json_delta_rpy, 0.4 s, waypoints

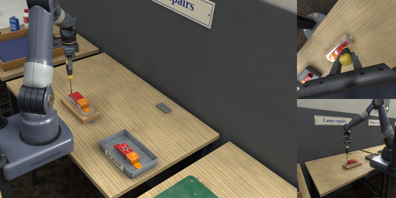R 367 291 228, 1 1 -100, 45 89 1, 31. Base. Camera -383 -1091 1136, 56 60 -57, 76 -64 8

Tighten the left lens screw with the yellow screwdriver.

{"arm": {"position": {"x": -0.1, "y": -1.1, "z": -1.6}, "rotation": {"roll": 0.0, "pitch": 0.3, "yaw": -27.2}, "grip": 0.20}, "base": {"forward": -0.2, "left": -0.2, "turn_left": 0.0}}
